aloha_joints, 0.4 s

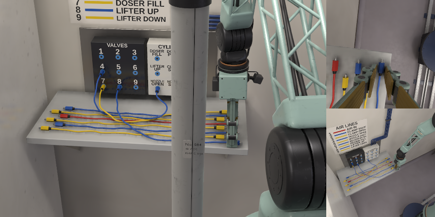R joints -11 45 120 -7 17 109, 675 110 24, -1 -4 -100, -100 2 1, 22. Torso joints 244. Camera -681 174 856, 87 10 -48, 11 -99 -1
[-0.187, 0.779, 2.089, -0.124, 0.289, 1.901, 0.13, 0.244]

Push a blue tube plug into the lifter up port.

[-0.186, 0.782, 2.091, -0.121, 0.282, 1.898, 0.00, 0.244]
